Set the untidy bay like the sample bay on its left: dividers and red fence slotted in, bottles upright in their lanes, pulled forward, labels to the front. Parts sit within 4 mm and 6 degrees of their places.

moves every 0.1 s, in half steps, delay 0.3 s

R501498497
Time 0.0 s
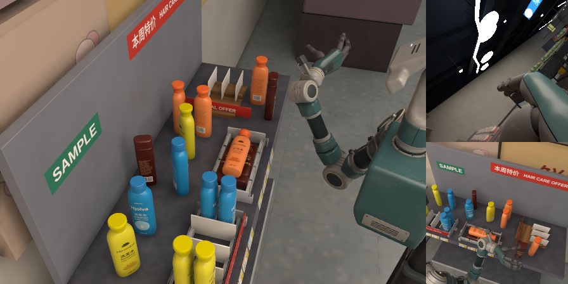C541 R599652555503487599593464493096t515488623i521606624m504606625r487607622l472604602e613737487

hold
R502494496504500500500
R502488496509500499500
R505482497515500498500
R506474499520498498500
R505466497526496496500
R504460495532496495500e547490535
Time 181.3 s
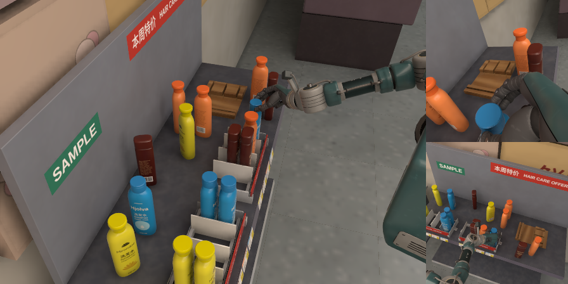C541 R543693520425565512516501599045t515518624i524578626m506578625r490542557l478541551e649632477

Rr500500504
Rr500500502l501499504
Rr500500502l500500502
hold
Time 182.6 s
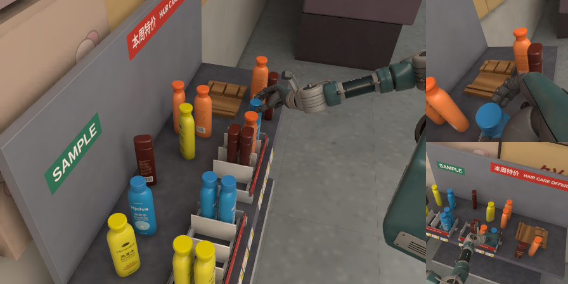C541 R542693520425565512516501599051t515514624i524580626m507580625r490540566l478539559e649632477

R520436490500492500500i500506500
R496452479502488499500
R472474463502486499500
R449490442501482497500
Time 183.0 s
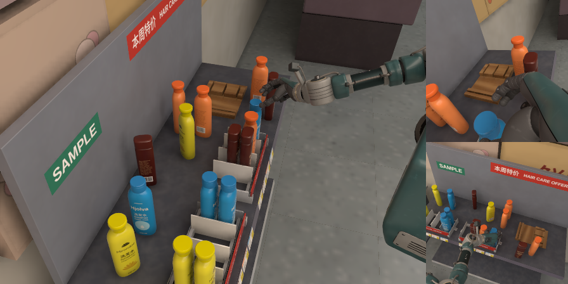C541 R547683519424565510513501599062t515509624i524585626m507585625r490540566l478539559e656625476

R437496426502478496500
R430498414502474496500
R427498411502474496500e457524510
R425496410502474496500e448524511
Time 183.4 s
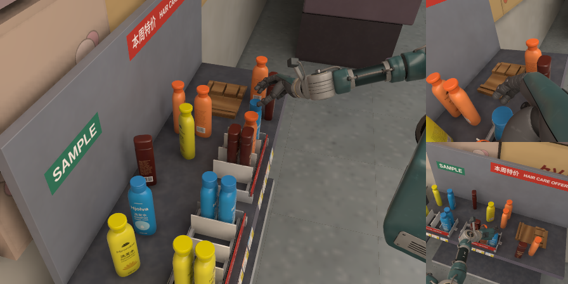C541 R538679508425566501501499600064t515507624i524586626m507586625r490540566l478539559e653627477

R426498412502474496500e447526510
R427498411501474497500e445530506
R427498411501476497500e439528505
R427498411502476496500e434524504
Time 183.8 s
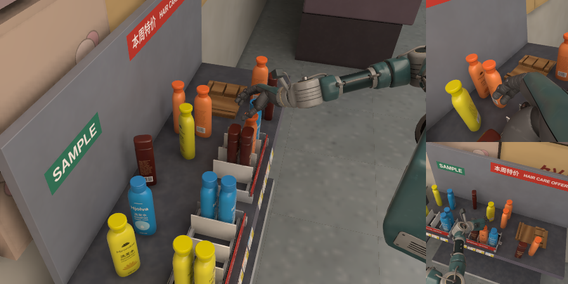C541 R523679490428568488482498598064t515507624i524586626m507586625r490540566l478539559e642632479

R425498410502474496500
R426498412502474496500
R426498412502474496500
R427498411502474496500e420512493
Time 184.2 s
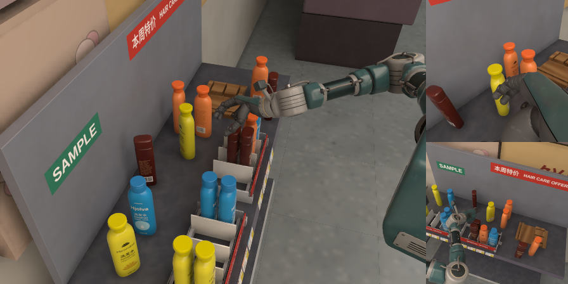C541 R508679472433570476464498593064t515507624i524586626m507586625r490540566l478539559e628638480

R426498409501474497500e419506492
R427496411501476497500e416506487
R427498411502476496500e415506480
R427498411502474496500e412500477
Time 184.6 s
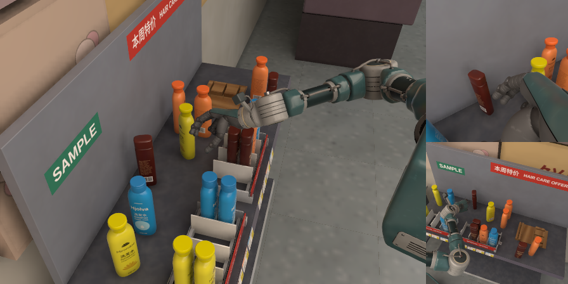C541 R493679453440572464447498585064t515507624i524586626m507586625r490540566l478539559e611641478

R426498409502474496500e412496473
R426496412502474496500e412492468
R427498411502474496500e413490463
R427498411502474496500e411486457
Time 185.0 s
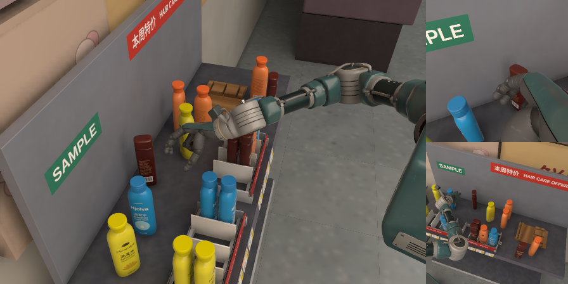C541 R477679435450574455433499574064t515507624i524586626m507586625r490540566l478539559e593642473

R427498411502476496500e413482451
R429496413503476498500e417480446
R433498417502478499500e423480445
R449498433501482497500
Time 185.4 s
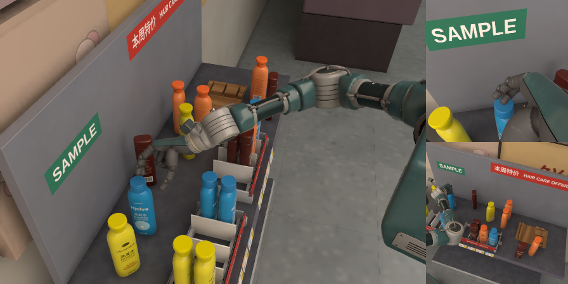C541 R462679417461576448420500560064t515507624i524586626m507586625r490540566l478539559e574639465

R465498451501488497500
R484498475502494499500
R496498490
hold
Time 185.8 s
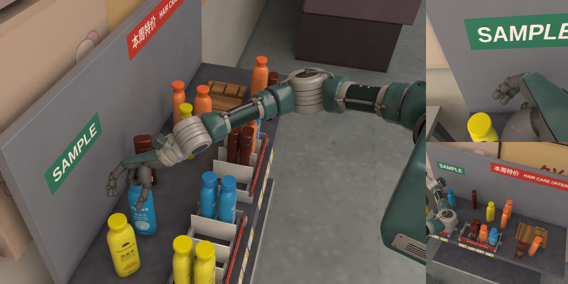C541 R451679403470577444413501549064t515507624i524586626m507586625r490540566l478539559e561635455

hold
R501500497
hold
R498508494t500505500i500496500m500495500
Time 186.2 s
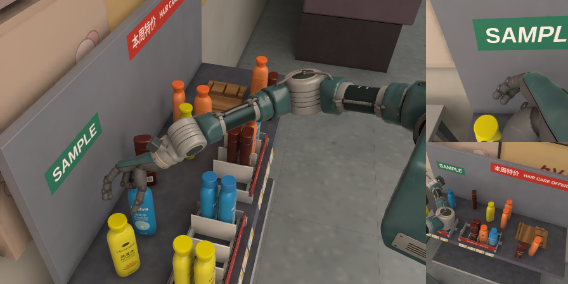C541 R450679402470577444412501548064t515507624i524586626m507586625r490540566l478539559e560635454

R497522492
R494536487t500505500i500496500
R492546484t500503500i500499500
R494544483t501510499i500495499m500496499r500500498l500500498
R496534486t500502500i500499500m500499500r500499500l501500500
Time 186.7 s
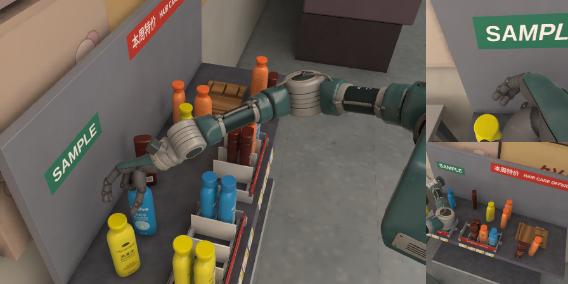C541 R450682402470577444412501548056t515511624i524583626m507582625r490540566l478539559e560638452

R498520489t500508500i500495500m500495500r500500499l501500499
R499510491t500501500i500496500m500497501r500500501l500500501
R500506496t500505500i500497500m500498500
Rt501513498i499493499m500494499r500500498l500500498
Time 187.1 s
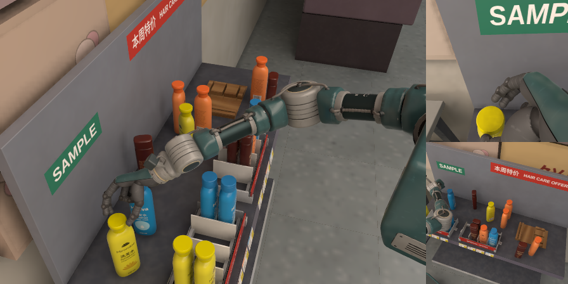C541 R448690399470577444412501548048t515517624i524580625m507579625r490540565l479539559e559642448

Rt501514497i499493499r500500497
Rt500509498i499495499m500497499
Rt500506499i500495500m500497500r500500497l501501498
Rt500503500i500496500m500498500r500500497l501501498
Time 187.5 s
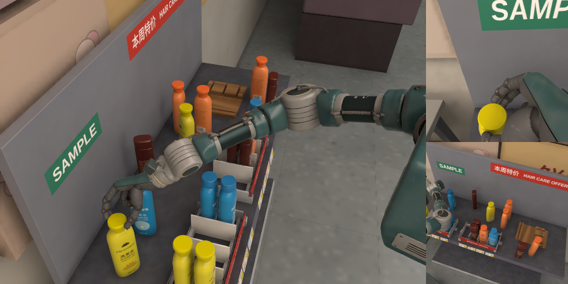C541 R448691399470577444412501548038t516522624i524577625m507575625r490540564l479539558e558642448

Rt500502500i500497500m500499500l500500498
R503500498t500501500r500501498l500500498
Ri500498500r500501499
Rt500501500m499500500r500501501l500500501
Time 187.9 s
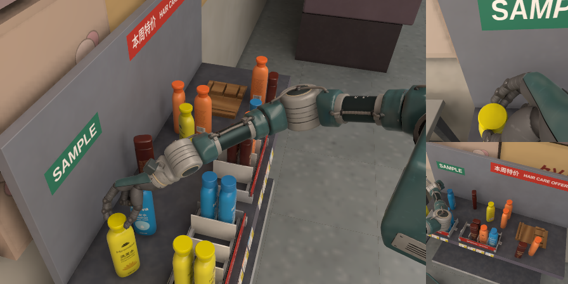C541 R448691398470577444412501548039t515522624i524576625m507575625r490540561l479540555e558642448

Rt500501500i500499500m500501500r500500502l500500502
Rr500500503l500499503
Rt500502500i499498500m500499500r500500503
Rt501509498i499494499m500496499r500500501
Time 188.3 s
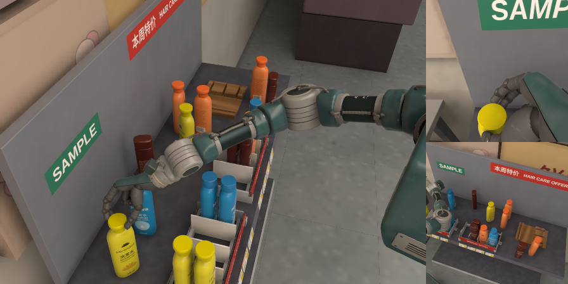C541 R448691399470577444412501548040t515521624i524576626m506575625r490541561l478540555e558642448

Rt501517496i499490498m500492498r500500498l501501498
Rt502522494i499488498m500490497
R501496497r500500497
R503476498500498500500t502521495i499488498m499490498r500500497l500500498e497480507
R506450501l500500498e499466517
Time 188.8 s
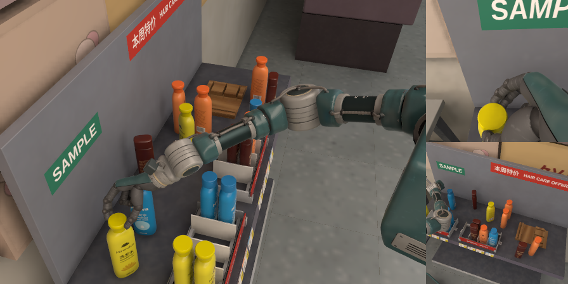C541 R448692399470577444412501548036t516523624i524575625m507574624r490541561l479540555e558643448

R515422512499494503500r500501497l500500498e507454533
R527406521500492500500t503521494l500501498
R536398531500488500500
R540398534500486500500m500490497r499501499
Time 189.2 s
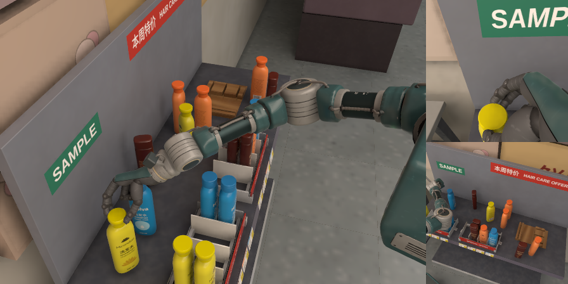C541 R449684400471577443411501546035t515523624i524575625m506573625r490541558l479540553e559637451

R542402537500486500500
R541400536500486500500e534444543
R540402534500486500500e532446536
R540402534500486500500e535452533
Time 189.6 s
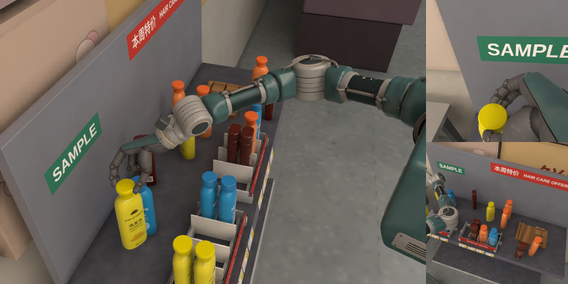C541 R457663407476577441408501539035t515524624i524575625m506573625r490542557l478541552e566626462

R541404536499486498500
R545406538499486498500
R552418545500486500500
R563436555500484500500
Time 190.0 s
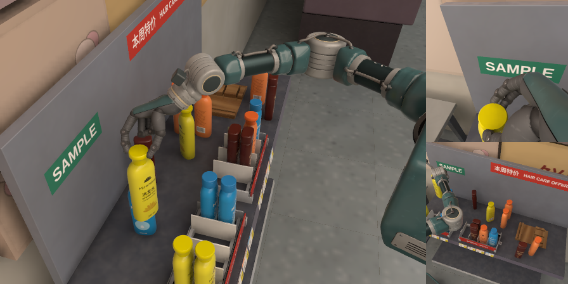C541 R465643415482577439404501529035t515524624i524575625m506573625r490542557l478541552e573616470

R572460566500484500500
R577482570499486498500e570510532
R580496570499486498500e573510530
R580500570500486500500
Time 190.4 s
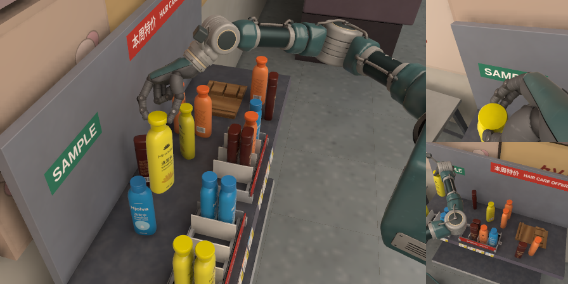C541 R478630427488577437402500519035t515524624i524575625m506573625r490542557l478541552e584613476

R580506570502486499500
R579512569500486500500
R574532565499486498500
R568554559499486498500
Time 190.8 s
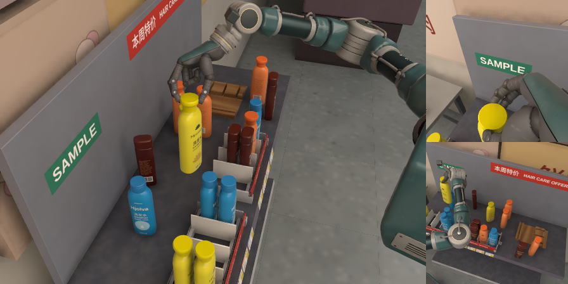C541 R495630442494577437400500510035t515524624i524575625m506573625r490542557l478541552e600616482

R558570551502484499500e549528502
R553578547502484499500e542528499
R551582544500486500500e537528498
R553584542499486498500
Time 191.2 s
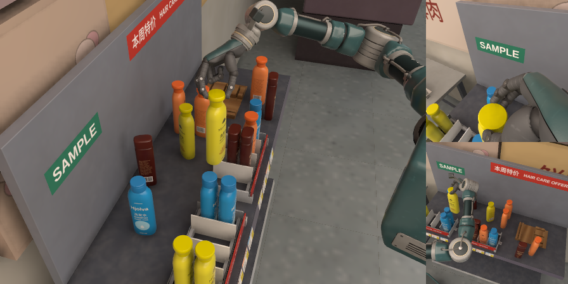C541 R509640455501577436400500499035t515524624i524575625m506573625r490542557l478541552e612622483

R551580544501486497500
R549574540502488499500
R538558530500490500500
R527538521500494500500
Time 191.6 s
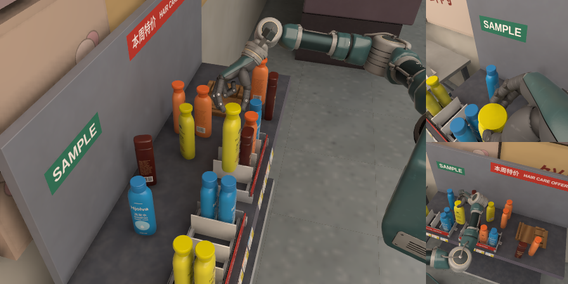C541 R520658465508577437401501489035t515524624i524575625m506573625r490542557l478541552e619628483

R513518509500496500500t503521494i498487497r500501499l500501499
hold
hold
R501496497
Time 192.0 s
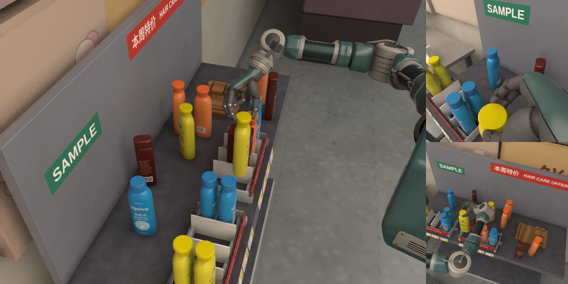C541 R526667471510577437401501484035t515524624i524575625m506573625r490542556l478541551e622631482

hold
R500506500
R498520501
R496548500
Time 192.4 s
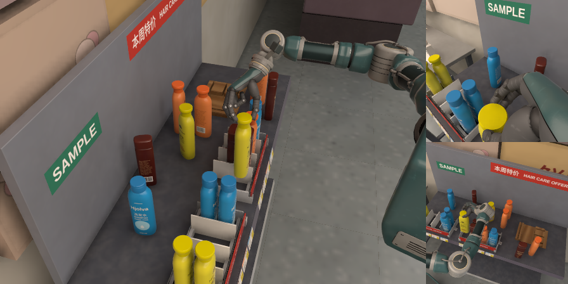C541 R526667471511577437401501484035t515523624i523575625m506573625r490543556l478542551e622631482

R496572500
R497584499e483528492
R502576499
R502554496
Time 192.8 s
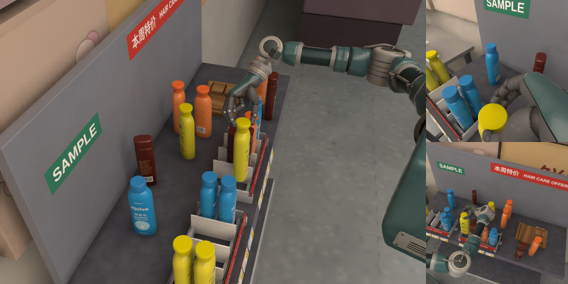C541 R525677472511577437401501484035t515523624i523575625m506573625r490543556l478542551e620635481

R502534496
R501516497
R500510496t502516496i499491498m500493498
Rt501505499i500497499m500498499
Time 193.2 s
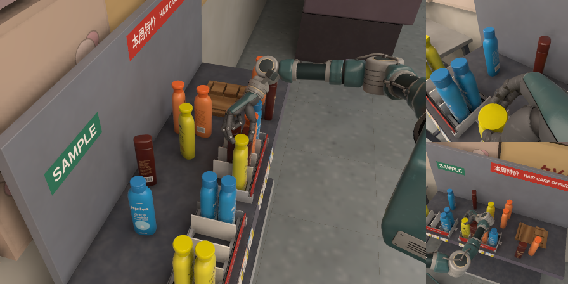C541 R525690472510577437401501484035t515523624i523575625m506573625r490543556l478542551e618639480

Rt499500500i500501500m500501500
Rt499499500i500501500m500501500
Rt499499500i500502500m500502500
Rt499498500i500502500m500502500
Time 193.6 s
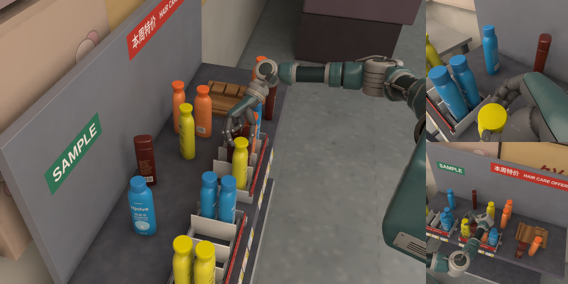C541 R525691472510577437401500484037t516522624i524576625m506574625r490543556l478542551e618640479

Rt500493500i500505500m500506500r500499501l500499501
Rt500491500i500506500m500506500r500499502l501497503
Ri500504500r500498506l501497504
Ri500501500r500499504l501499505
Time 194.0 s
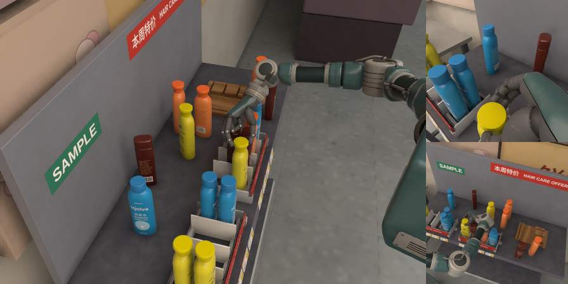C541 R525691472510577437401501484044t515519624i524579625m506577625r490543556l478542551e618640479

Rt500499500i500499500l500500504
Rr500498503l500500502
Rr500498503l500500502
Rr500499503
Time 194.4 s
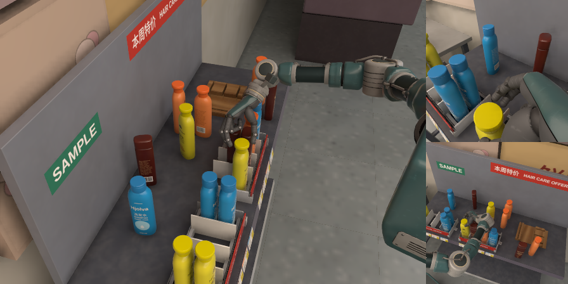C541 R525691472510577437401501484055t515512624i524582625m506581625r490541561l478540556e618640479

Rr500500502l501500502
hold
Rr500501502
Rl500500501
